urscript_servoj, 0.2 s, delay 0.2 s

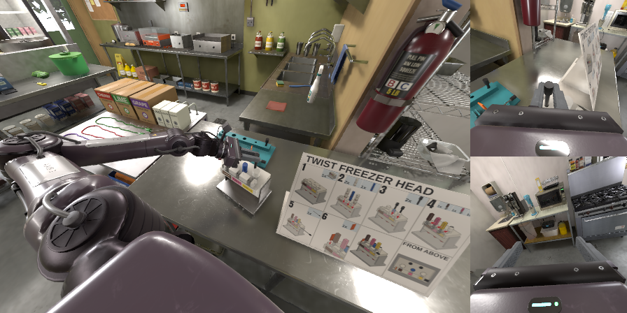R joints 159 7 52 133 77 -14 -13, 110 -655 451, 49 -83 -26, -87 -43 -24, 110. L joints 99 103 -116 124 -14 17 -110, 486 267 205, 67 -65 -36, -70 -72 -1, 17. Torso joints 786. Base. Head 40 44. Camera 115 54 612, 55 47 -69, 65 -76 0
servoj([2.7762, 0.1226, 0.9121, 2.3198, 1.3480, -0.2487, -0.2309]) # right
rq_move(0) # right
servoj([1.7276, 1.7987, -2.0183, 2.1691, -0.2363, 0.3035, -1.9253]) # left
rq_move(216) # left
set_torso([0.786])
set_base([0.000, 0.000, 0.0000])
set_head([0.7020, 0.7648])

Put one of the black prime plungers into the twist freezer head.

servoj([2.7731, 0.1208, 0.9140, 2.3213, 1.3468, -0.2502, -0.2292]) # right
servoj([1.7115, 1.7818, -2.0351, 2.1567, -0.2140, 0.2972, -1.9378]) # left
rq_move(255) # left
set_base([0.000, 0.000, 0.0002])
set_head([0.6996, 0.7647])
